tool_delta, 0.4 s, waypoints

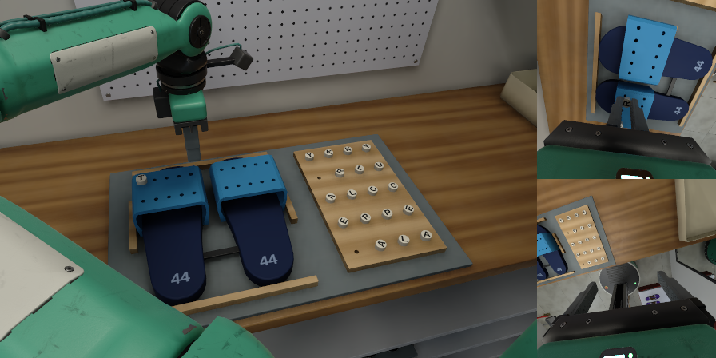R 419 165 484, 0 100 0, 99 0 15, 110. L -113 429 517, 0 100 0, 26 0 -97, 15. Camera 565, 2 69 72, 100 -3 0

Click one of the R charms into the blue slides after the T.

R500500500500500500500 L435499515500500501485
